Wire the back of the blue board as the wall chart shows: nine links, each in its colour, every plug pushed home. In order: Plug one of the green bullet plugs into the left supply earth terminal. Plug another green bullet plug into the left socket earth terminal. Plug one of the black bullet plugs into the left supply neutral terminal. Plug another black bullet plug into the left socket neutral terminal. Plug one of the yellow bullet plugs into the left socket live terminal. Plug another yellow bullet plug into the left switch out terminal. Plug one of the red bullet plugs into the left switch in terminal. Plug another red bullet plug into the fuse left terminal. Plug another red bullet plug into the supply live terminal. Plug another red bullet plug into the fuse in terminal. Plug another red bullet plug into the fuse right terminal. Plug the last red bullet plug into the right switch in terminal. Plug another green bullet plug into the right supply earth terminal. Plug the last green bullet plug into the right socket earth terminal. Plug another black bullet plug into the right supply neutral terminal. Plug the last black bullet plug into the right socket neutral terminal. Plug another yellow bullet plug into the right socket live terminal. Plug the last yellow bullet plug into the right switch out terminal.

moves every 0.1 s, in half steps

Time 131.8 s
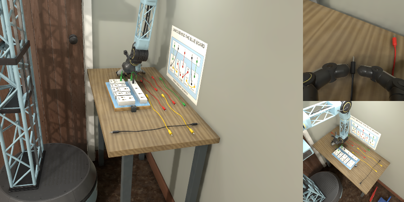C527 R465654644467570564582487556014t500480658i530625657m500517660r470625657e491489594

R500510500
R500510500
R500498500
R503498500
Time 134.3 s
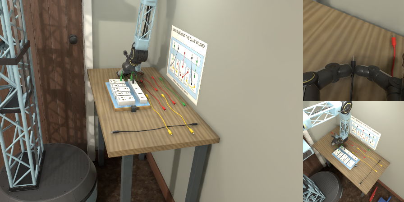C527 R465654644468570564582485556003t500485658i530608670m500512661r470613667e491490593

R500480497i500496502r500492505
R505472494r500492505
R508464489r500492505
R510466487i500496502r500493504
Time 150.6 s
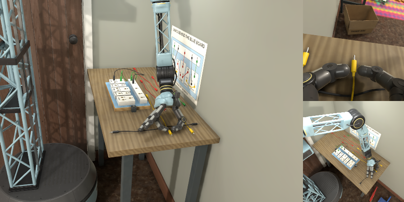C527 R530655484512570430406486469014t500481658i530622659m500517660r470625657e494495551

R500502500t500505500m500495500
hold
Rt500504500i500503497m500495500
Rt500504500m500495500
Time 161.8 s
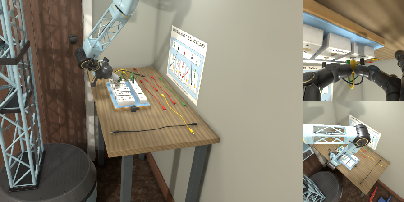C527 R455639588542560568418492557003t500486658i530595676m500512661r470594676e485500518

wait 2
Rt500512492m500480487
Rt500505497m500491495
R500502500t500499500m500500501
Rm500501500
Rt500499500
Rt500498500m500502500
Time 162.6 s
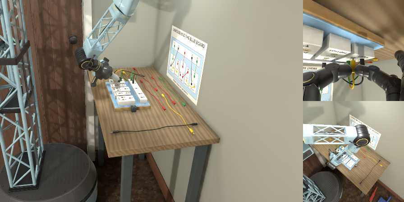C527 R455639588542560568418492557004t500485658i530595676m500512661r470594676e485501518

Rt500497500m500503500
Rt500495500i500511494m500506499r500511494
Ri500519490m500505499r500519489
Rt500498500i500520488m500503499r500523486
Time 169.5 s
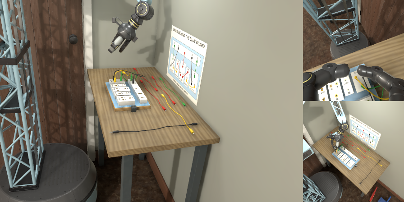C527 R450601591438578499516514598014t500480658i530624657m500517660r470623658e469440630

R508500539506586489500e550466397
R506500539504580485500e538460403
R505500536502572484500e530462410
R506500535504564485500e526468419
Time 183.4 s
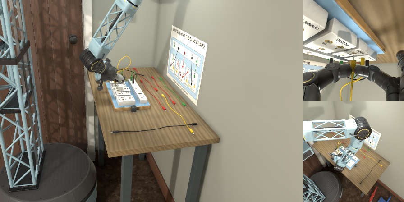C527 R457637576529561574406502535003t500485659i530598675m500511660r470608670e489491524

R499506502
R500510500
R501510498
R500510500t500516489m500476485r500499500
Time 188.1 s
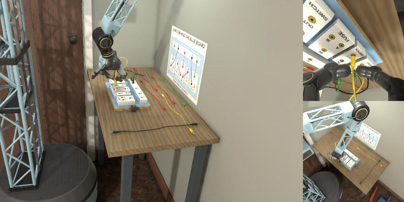C527 R457636577516589543407499537007t500484658i530624657m500514660r470621660e494469544

Rt500504500m500495500
Rm500495500
R499504502t500504500m500495500
R500510500t500504500
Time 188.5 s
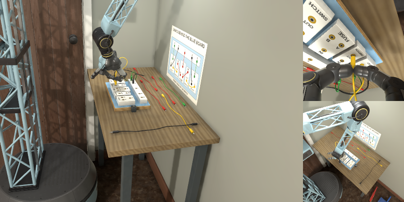C527 R457636577516589543407499537000t500487658i530625657m500509660r470621660e494469544

R500512500t500500499m500499500
R500514500t500503497i500497503m500493495r500502498
R499518502t500501498i500495505m500494496r500500499
R500518500i500494505m500495498
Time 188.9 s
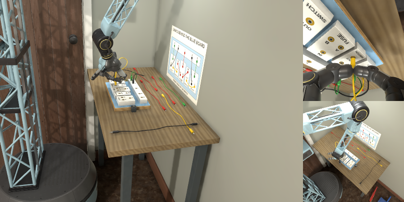C527 R457638577516589543407499537000t500487657i530623659m500509659r470619662e494471544

R500516500t500502500i500496503r500501499
hold
Ri500498501
hold
Ri500499501m500496499r500503498
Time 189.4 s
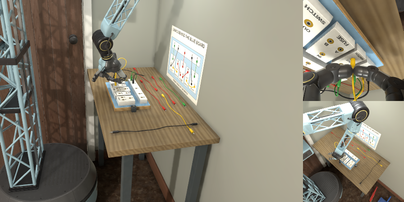C527 R457639576517589543407499537000t500487656i530617663m500509659r470617664e494472544

R502504501t500501500i500501499m500499500r500501499
R498498499t500499500m500501500r500499500e498496489
R494480485i500501499r500499501e496482479
R485460466t500498500
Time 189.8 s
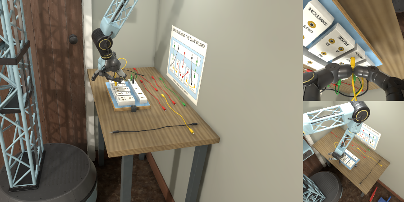C527 R456636574516589543407499537001t500486657i530618662m500510659r470617663e494470542

R474440438500502500500t500496500i500503498m500505500r500502498
R467428420497504500500t500495501i500504497m500507501r500504496
R472412437486514505500i500505496r500505495e483404492
R482404467473526510500m500504501r500505496e489380564
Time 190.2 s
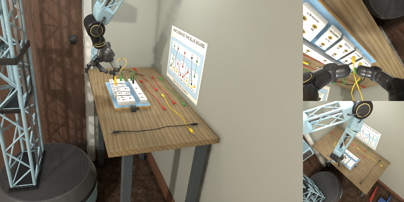C527 R451619560517592535410500544011t500482657i530622659m500516660r470616664e491455535

R492418497467528510500i500503498e491386601
R501444516470526513500r500505496e489410614
R504462521472524514500i500501499r500505496e487428630
R508466523472522514500r500505496e479434642
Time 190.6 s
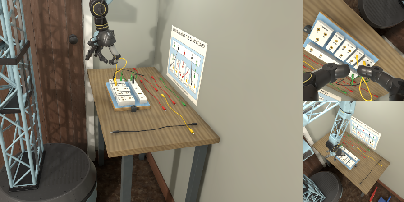C527 R451608562513598512420504560013t500481657i530624657m500517660r470621660e488435557

R507470530472522514500e470440643
R506480535475522516500r500503497e464452641
R509486534476522515500e461462638
R512488534476522515500e456470635
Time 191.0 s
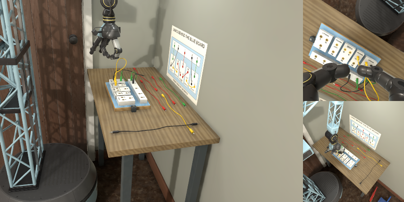C527 R452604567504600495428507569013t500481657i530625657m500517660r470624657e482424584

R510490537477522518500
R510492540476522519500
R512494541476524522500
R512496544478526523500
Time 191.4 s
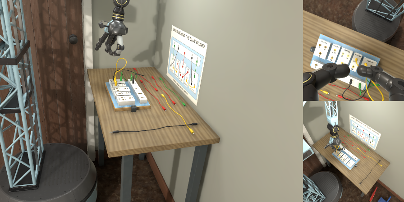C527 R454602575486596477441510580013t500481657i530625657m500517660r470625657e472421610

R516498549476528525500
R516500555477530528500e469534582
R517500560478534529500e494540541
R520502563479540532500e524546498
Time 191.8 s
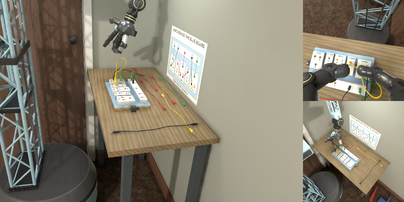C527 R456601584465588469457514589013t500481657i530625657m500517660r470625657e466426626

R524504571482546534500e551552458
R526504579486554535500e568560429
R531504598494566535500
R532504614500578530500
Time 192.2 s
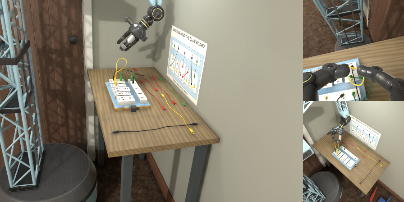C527 R462601606431571485497518598013t500481658i530625657m500517660r470625657e477438615

R532504624507582518500
R529502624512580507500
R527500623514574495500e524498431
R528500626513570490500e515488444
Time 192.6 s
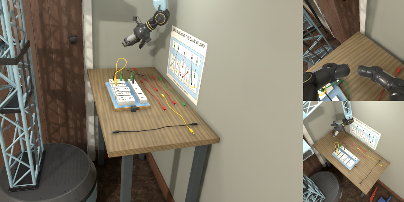C527 R468602633433569528549512587013t500481658i530625657m500517660r470625657e484443601

R527500628513562490500e514494448
R528506626514554491500e516506452
R527524620514546491500e521536458
R523548612516538489500e527566460
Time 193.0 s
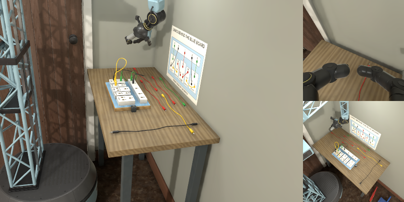C527 R474605660452569555576502564013t500481658i530625657m500517660r470625657e487445594

R519576594514532488500
R516596572511528488500
R510608547508522489500
R504612531504520488500e520628450
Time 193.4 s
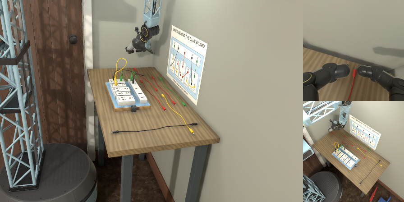C527 R477626675467568566586493551013t500481658i530625657m500517660r470625657e493468587

R503614522501518488500
R503614520500516487500
R503594512498512489500
R502564504
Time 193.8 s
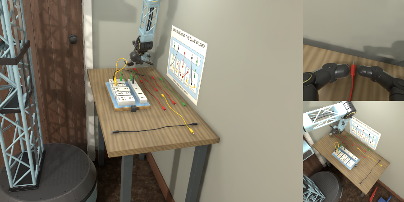C527 R477647678477570568589487543013t500481658i530625657m500517660r470625657e493493580

R502534501500504497500
R499514502
R500504500
hold
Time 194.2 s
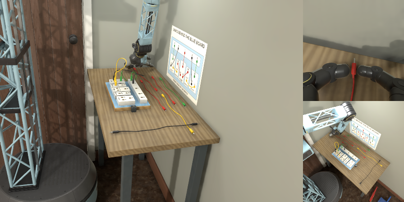C527 R477651678478570568590487542013t500481658i530625657m500517660r470625657e493498579

hold
R502502501
R504506501500502500500
R504510501
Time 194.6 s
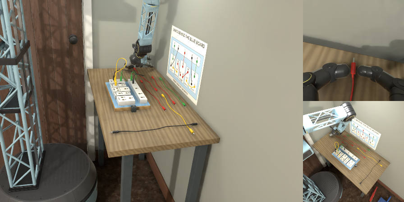C527 R478651679479570568590487541013t500481658i530625657m500517660r470625657e493499579

R504510501500502500500
R502510501
R500510500500502500500
R500510500
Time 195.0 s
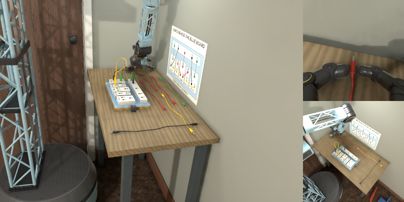C527 R478654679480570569591487540013t500481658i530625657m500517660r470625657e492501579

R502510501
R502510501
R500510500
R500500500t500499501
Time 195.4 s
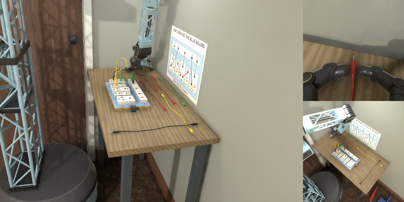C527 R478655679480570569591487540013t500481656i530625657m500517660r470625657e492503579

R501498498
hold
Rt500499501
hold
Rt500499501
Rt500503500m500497500
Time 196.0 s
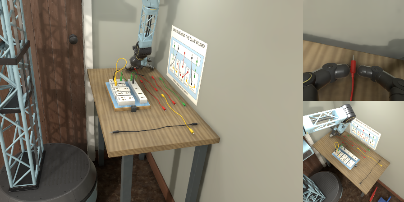C527 R478655679480570569591487540013t500481658i530625657m500517660r470625657e492503578

Rt500505500m500495500
hold
Rt500504500m500495500
R500500500t500504500m500495500
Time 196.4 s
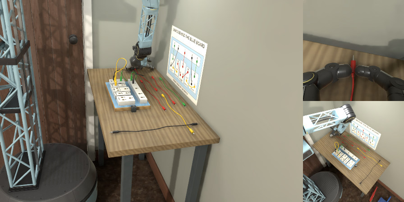C527 R478655679480570569591487540004t500485658i530625657m500512660r470625657e492503578

Rt500501500m500499500
Rt500503497i500497503m500492495r500497503
Rt500509494i500493506m500484489r500493506
Rt500513491i500493506m500477484
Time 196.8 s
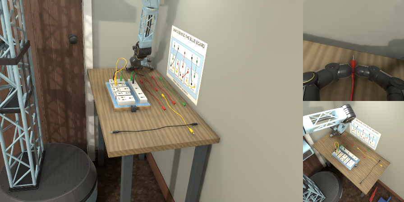C527 R478655679480570569591487540003t500485658i530622659m500512660r470623659e492503578

Ri500492506r500492506
Rt500515491i500492506m500476484r500492506
R500502500500500500500i500492506r500492506
Rt500515490i500492505r500492506
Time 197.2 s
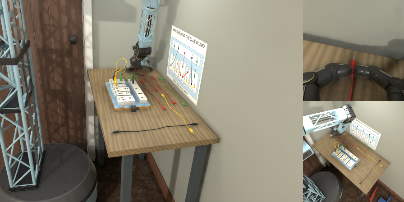C527 R479655679481570569591486540003t500485658i530613666m500511660r470618663e492503577

Ri500492505r500492506
R497500500i500492505r500492506
R496494499i500492505
R497486498i500492505r500492505
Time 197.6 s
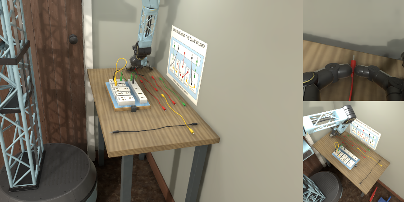C527 R479654679481570569591485540003t500485658i530604672m500511660r470614666e492503576

R498478496i500494503r500492505
R503470492r500492505
R505464486r500492505
R505470486i500498501r500493504
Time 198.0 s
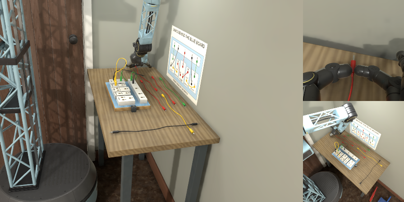C527 R479649678481570569591486540003t500485658i530597675m500511660r470605671e493497574

R504484491
hold
Ri500498500r500498501
hold
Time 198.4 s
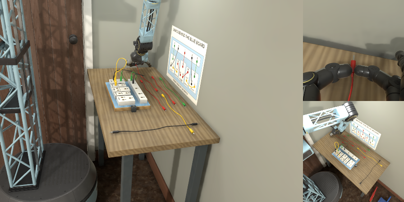C527 R480646676480570569591487540003t500485658i530595676m500511660r470599675e494495573

R501496498
R506474489497496498500
R511450476492492497500
R515430466491490496500e506400512
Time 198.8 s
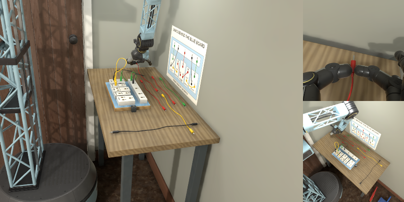C527 R481641673479572566589486543003t500485658i530594676m500511660r470598675e495487574

R516418462491488496500e502390511
R518414456488486496500e494378531
R518412456488484496500e484368551
R518412459486484495500
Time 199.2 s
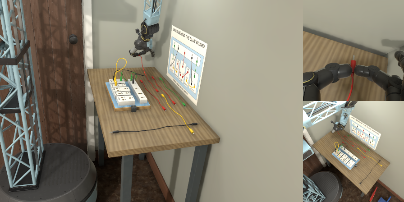C527 R484625665477577560585486551003t500485658i530594676m500511660r470598675e494463578

R516414455486484495500
R516410452485484494500
R517408448483482492500
R514404445484480491500
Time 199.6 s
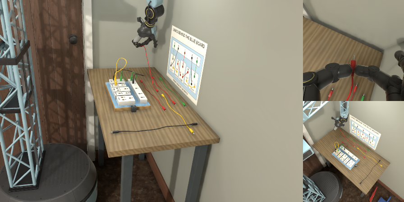C527 R488604653475585547577487563003t500485658i530594676m500511660r470598675e486436587

R512402441483480490500e434378551
R510400433481478488500e424380555
R506396432480474487500
R496400439477470480500
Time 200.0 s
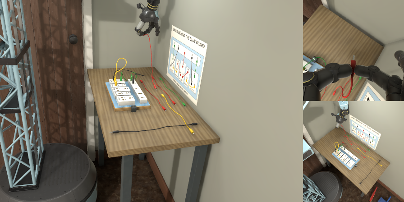C527 R490586641477591535567488574003t500485658i530594676m500511660r470598675e471411595

R476410455473462472500e398394549
R460420467471454468500e393402549
R448442486475450466500e399422554
R442468504482450467500e416446552
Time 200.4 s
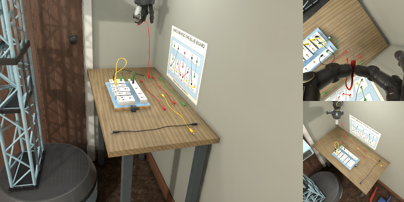C527 R484567631493599512536491593003t500485658i530594676m500511660r470598675e451390603

R438486513487450468500e425464554
R436502515492446467500e440480553
R433526512500436467500
R438550506504432468500
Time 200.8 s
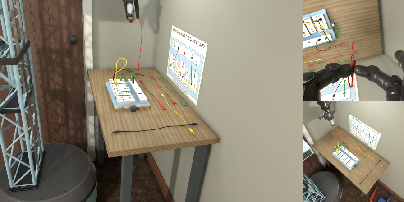C527 R471567634513599509493492599003t500485658i530594676m500511660r470598675e440386611

R461574498506442475500e538562549
R485590494508458483500e566588542
R498596486508464489500e582602527
R507594470510462490500e594608505
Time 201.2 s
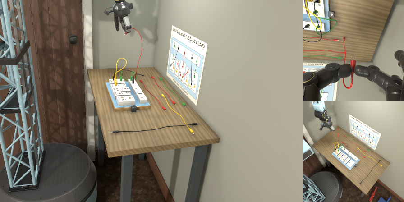C527 R466585633522595521457490590003t500485658i530594676m500511660r470598675e452402620

R512592457510458490500e599612482
R517584448511452488500e600610457
R520568437515446486500e596600429
R521554428518440486500
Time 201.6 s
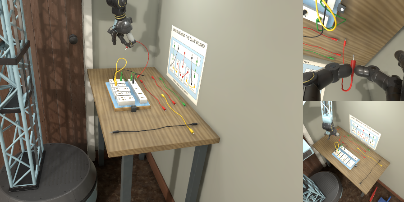C527 R469602623519591536428488568003t500485658i530594676m500511660r470598675e472425613

R518540423518438486500
R515530426519438484500
R514524431521440486500
R510522433522442487500
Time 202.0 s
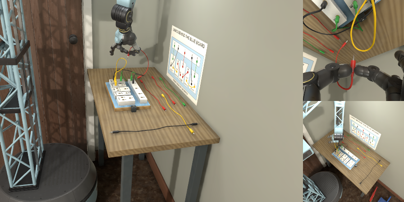C527 R471608610509584553406490532003t500485658i530594676m500511660r470598675e485439594

R508524433524442488500
R503526432526444489500
R497536428524442491500
R490550417524438495500
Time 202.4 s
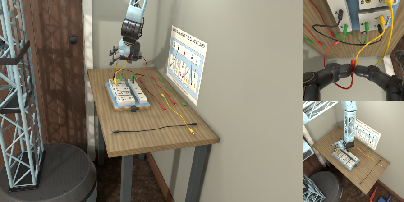C527 R472613597490573567401497489003t500485658i530594676m500511660r470598675e492453578

R482568417521444498500
R481586428516456499500e514622468
R484586451509472502500
R491568478503488500500
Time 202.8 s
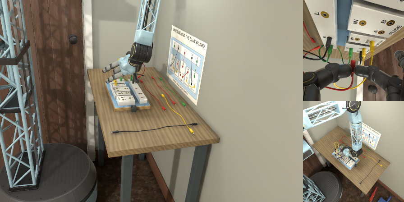C527 R467630579464563569413503451003t500485658i530594676m500511660r470598675e495477571

R498544496
R500518500498500499500
hold
hold
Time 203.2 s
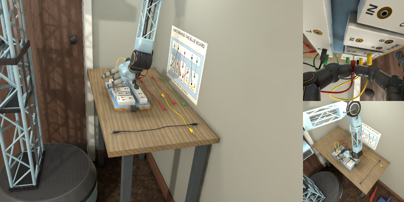C527 R467636579463563568413503450003t500485658i530594676m500511660r470598675e495483570

Rt500516489m500477485r500499500
hold
hold
Rr500497501
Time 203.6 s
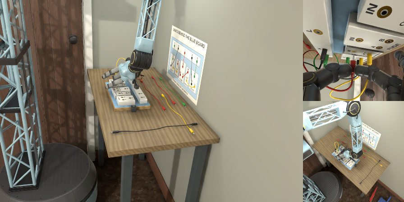C527 R467636579463563568413503450003t500485659i530594676m500511660r470597675e495482570

hold
hold
hold
hold
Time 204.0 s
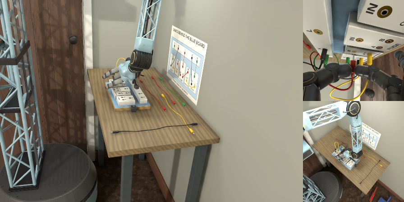C527 R467636579463563568413503450003t500485659i530594676m500511660r470595676e495482570

hold
hold
hold
hold
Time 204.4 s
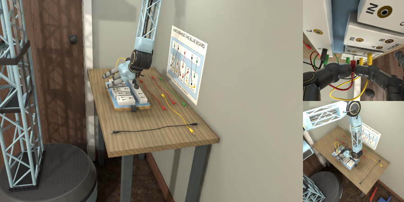C527 R467636579463563568413503450003t500485659i530594676m500511660r470595676e495482570

hold
R500504500502502501500
R501506498505502504500
R500506497505502504500
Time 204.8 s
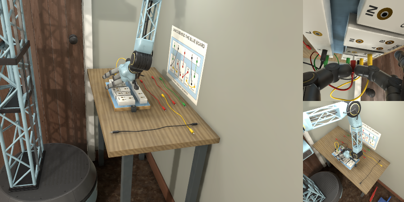C527 R467637579463562569413503451003t500485659i530594676m500511660r470595676e495484569

R500502497
R500502500
R502506501
R500510500
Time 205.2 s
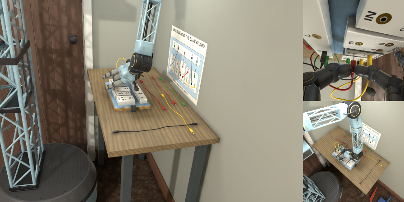C527 R467638579463561570413503452003t500485659i530594676m500511660r470595676e495485568

R500510500
R500508500
R500508500
R500508500
